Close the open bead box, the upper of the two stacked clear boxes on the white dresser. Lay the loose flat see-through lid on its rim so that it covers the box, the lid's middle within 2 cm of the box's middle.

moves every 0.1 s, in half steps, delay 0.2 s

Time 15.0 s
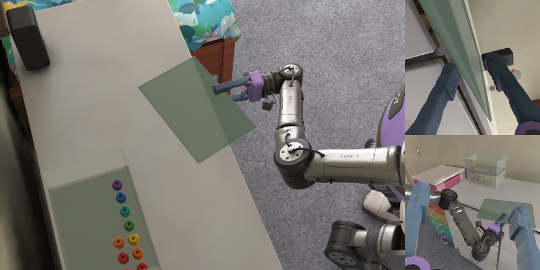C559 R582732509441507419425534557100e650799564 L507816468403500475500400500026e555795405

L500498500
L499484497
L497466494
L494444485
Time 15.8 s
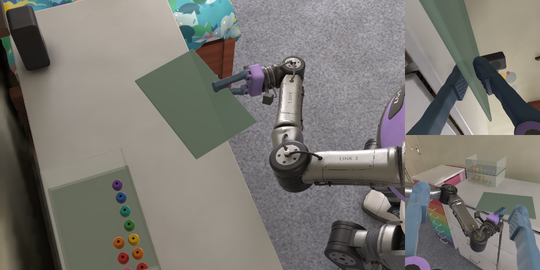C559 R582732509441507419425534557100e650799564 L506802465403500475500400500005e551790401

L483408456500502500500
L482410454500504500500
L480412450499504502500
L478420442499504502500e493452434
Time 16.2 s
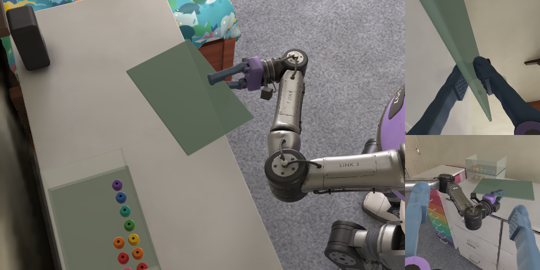C559 R582732509441507419425534557100e650799564 L502782455402500478500400500005e546779390

L474428433499504502500
L470440423500506500500
L468452418500506500500
L466464412501506503500
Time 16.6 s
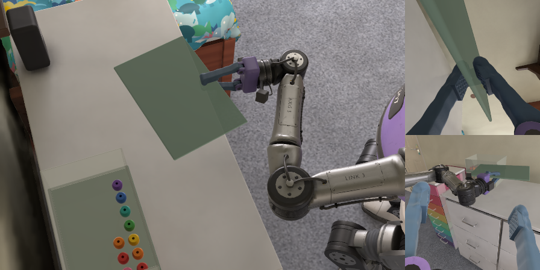C559 R582732509441507419425534557100e650799564 L497765442402500482500400500005e544769374

L465474407499508502500
L463486406500508500500e545478395
L463494406500506500500
L463498406500506500500
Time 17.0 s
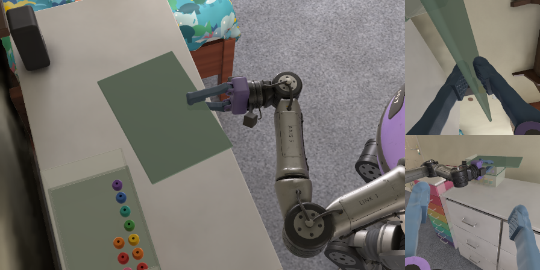C559 R582732509441507419425534557100e650799564 L489757422401500488500400500005e550765352

L462504403500508500500
L463506402499508502500
L464506404499508502500
L463506406500508500500
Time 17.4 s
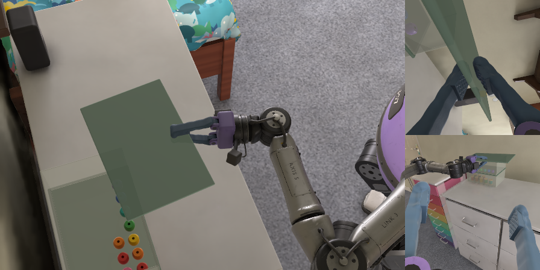C559 R582732509441507419425534557100e649799564 L480758401400500493500400500005e562762332

L465506407500508500500
L466506412500506500500
L471506424500506500500
L478502444
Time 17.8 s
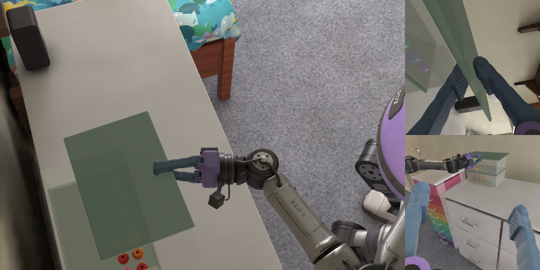C559 R582732509441507419425534557100e649799564 L472759380400499499501400500005e576759319

L487502463500502500500
L495502481
L498500495
hold
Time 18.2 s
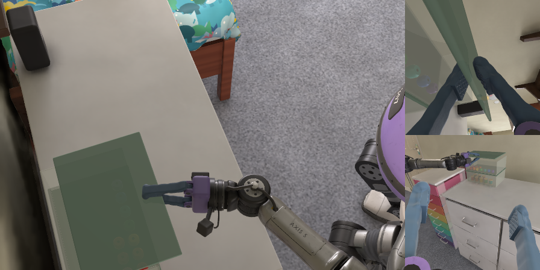C559 R582732509441507419425534557100e649799564 L468760369400499502501400500005e582757315

hold
hold
L499514502501502503500
L499528502
L499530502501500503500
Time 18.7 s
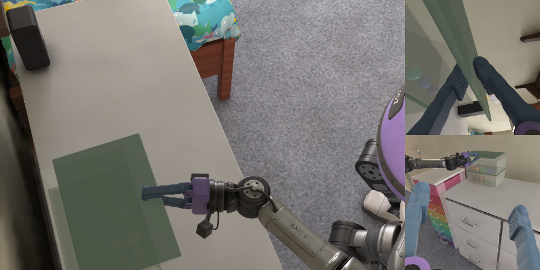C559 R582732509441507419425534557100e649799564 L468760369400499502501400500005e582757314

L499526502501500503500
L500518500
L500510500500500500516
L500504500
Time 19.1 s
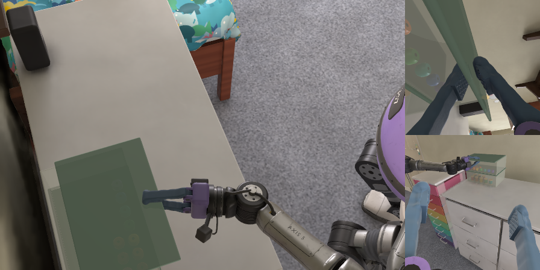C559 R582732509441507419425534557100e650799564 L467766370400497503503400499005e582758315

L500502500
hold
hold
hold
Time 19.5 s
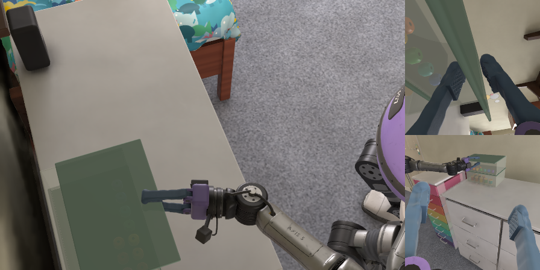C559 R582732509441507419425534557100e650799564 L467767370400497503503400500022e582758315

L510500506
L523500515499500497500
L536500522
L541498525499500497500
L534500521499500497500
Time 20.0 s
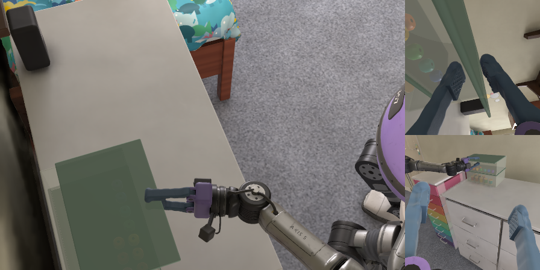C559 R582732509441507419425534557100e650799564 L470767371400498503502400500022e582758314

L523500515499500497500
L513500510
hold
L500500500
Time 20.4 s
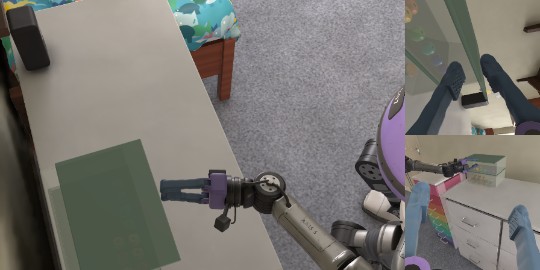C559 R582732509441507419425534557100e649799564 L477767376400500503500400500022e584757313

L500500500500500500478
hold
hold
hold
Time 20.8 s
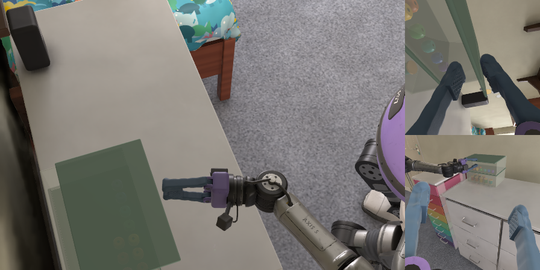C559 R582732509441507419425534557100e649799564 L478767376400500503500400500022e584757313

L498500499
L490500497
L481500494
L474500490
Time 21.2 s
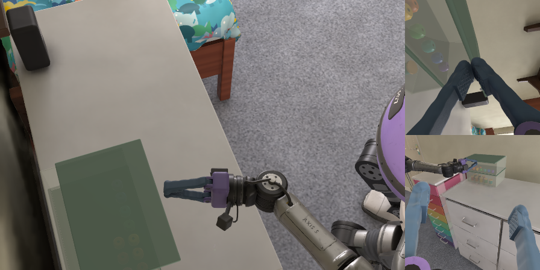C559 R582732509441507419425534557100e649799564 L478767376400500503500400500000e584757313

L472500489
L469500490
L469500490
L474500490
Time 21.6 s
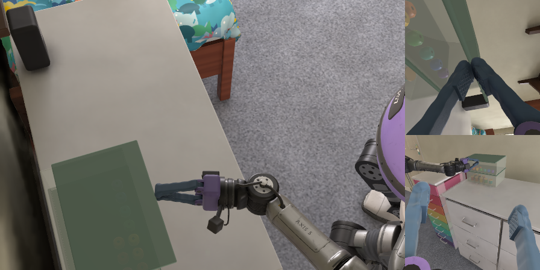C559 R582732509441507419425534557100e650799564 L473767374400500503500400500000e582758314

L480500491
L489500496
hold
hold
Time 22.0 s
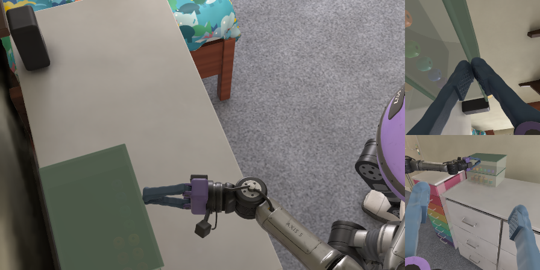C559 R582732509441507419425534557100e650799564 L467767372400500503500400500000e580759316

L517500503499500497510
L536498506499500493540
L558490507500500484540
L572484511500500475540
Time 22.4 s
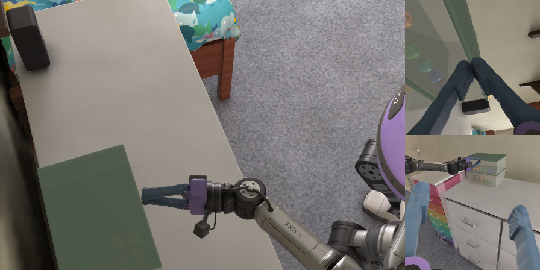C559 R582732509441507419425534557100e650799564 L468767372400501503499400501000e581758316

L576480512500500468540
L571478512499500465540
L556482511500500470538
L539488508500500479500
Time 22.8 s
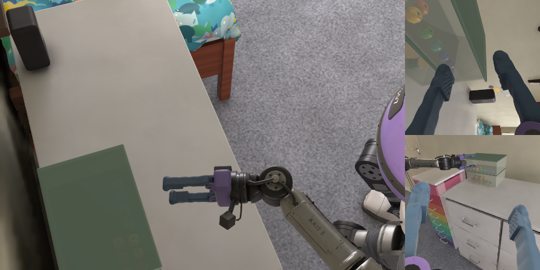C559 R582732509441507419425534557100e649799564 L482764374402518503482402501062e588755311

L520494502500500488500
hold
hold
hold
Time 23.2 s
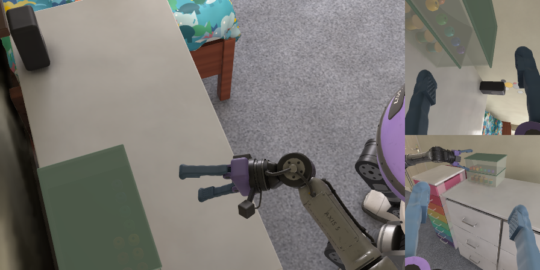C559 R582732509441507419425534557100e649799564 L491761376406534503466406501100e590754310

hold
hold
hold
hold
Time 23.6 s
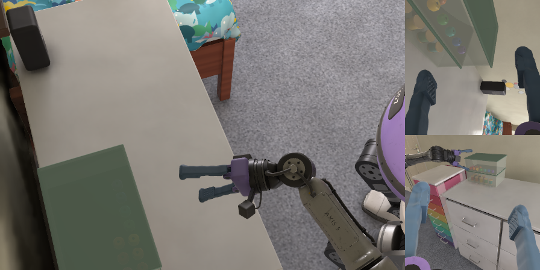C559 R582732509441507419425534557100e649799564 L491761376406534503466406501100e590754310

hold
hold
hold
hold
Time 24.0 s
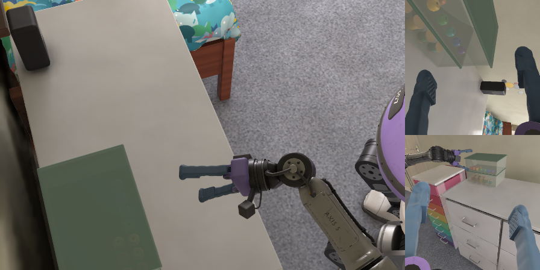C559 R582732509441507419425534557100e650799564 L491761376406534503466406501100e590754310

done
